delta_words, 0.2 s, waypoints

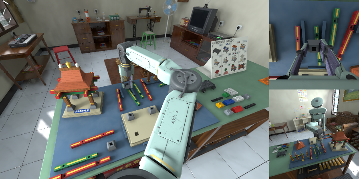R -50 477 589, -1 100 2, 94 0 35, 37. Base. Camera 566, 0 66 75, 100 0 0

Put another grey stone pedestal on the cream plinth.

R right 54 up 11 near 83 tipnear 1 close 36 B499500500
